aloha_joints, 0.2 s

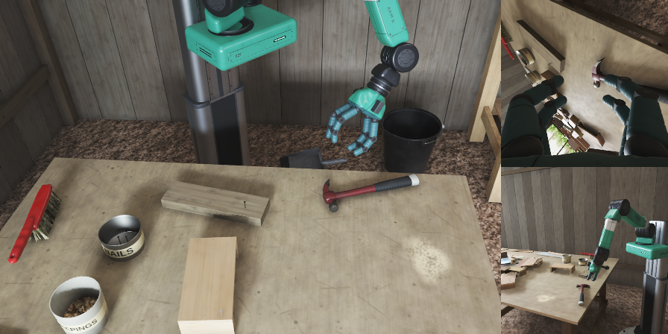R joints -20 60 95 -48 56 -6, 536 10 134, -3 -67 -74, 41 66 -62, 60, tips 18 -38 147, 18 38 146, -18 38 146, -18 -38 146. Torso joints 862. Camera 1239 -734 896, -65 42 -64, 59 81 -7
[-0.354, 1.040, 1.663, -0.844, 0.981, -0.098, 0.48, 0.018, -0.038, 0.147, 0.018, 0.038, 0.146, -0.018, 0.038, 0.146, -0.018, -0.038, 0.146, 0.862]

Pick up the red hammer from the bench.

[-0.326, 1.065, 1.581, -0.709, 0.946, 0.017, 0.48, 0.018, -0.039, 0.147, 0.018, 0.038, 0.146, -0.018, 0.038, 0.146, -0.018, -0.038, 0.146, 0.862]
